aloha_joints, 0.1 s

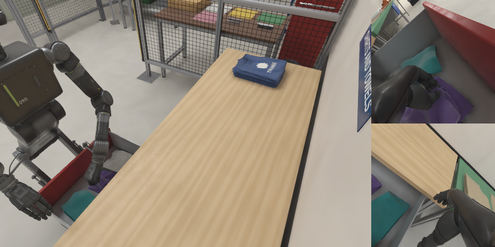R joints 43 82 -77 137 21 -57 76, 323 -293 883, 0 0 -100, 100 1 0, 96, tips 15 -12 123, 21 106 124, 4 106 125, -13 107 122, -28 103 103. L joints 21 14 -60 82 -130 58 135, 293 -40 667, -5 7 -100, 1 100 7, 0, tips 21 -43 122, 26 -59 126, 6 -56 126, -10 -43 56, -22 -42 51. Torso joints 346. Base. Camera 1028 -361 1761, -33 61 -72, 88 47 0
[0.368, 0.246, -1.041, 1.433, -2.268, 1.007, 2.359, 0.00, 0.021, -0.043, 0.122, 0.026, -0.059, 0.126, 0.006, -0.056, 0.126, -0.010, -0.043, 0.056, -0.022, -0.042, 0.051, 0.747, 1.426, -1.348, 2.395, 0.373, -1.003, 1.320, 1.00, 0.015, -0.012, 0.123, 0.021, 0.106, 0.124, 0.004, 0.106, 0.125, -0.013, 0.107, 0.122, -0.028, 0.103, 0.103, 0.346, 0.000, 0.000, 0.000]

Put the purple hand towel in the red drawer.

[0.365, 0.246, -1.042, 1.434, -2.271, 1.006, 2.361, 0.00, 0.022, -0.079, 0.100, 0.019, -0.034, 0.115, 0.004, -0.034, 0.113, -0.010, -0.043, 0.056, -0.022, -0.042, 0.051, 0.747, 1.427, -1.348, 2.395, 0.374, -1.003, 1.320, 1.00, 0.015, -0.012, 0.123, 0.021, 0.107, 0.124, 0.004, 0.106, 0.125, -0.013, 0.107, 0.122, -0.028, 0.104, 0.102, 0.346, 0.000, 0.000, 0.000]
